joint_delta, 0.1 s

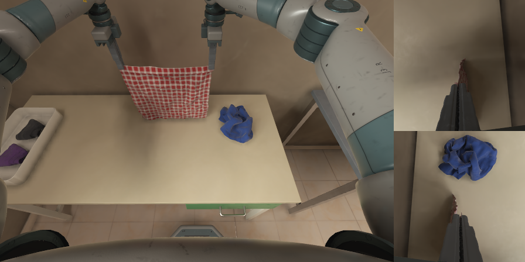R joints 94 9 -94 53 -86 90 -45, 771 -60 1187, 0 -1 -100, -100 0 0, 2. L joints 89 32 -82 59 -95 95 -64, 775 324 1184, 0 0 -100, 100 -1 0, 2. Torso joints 909. Base. Head 0 55. Camera 133 1 1623, 57 0 -82, 0 -100 0

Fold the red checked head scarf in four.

R481541492607488476567499 L470547499601498480554499 B500500500 E501500
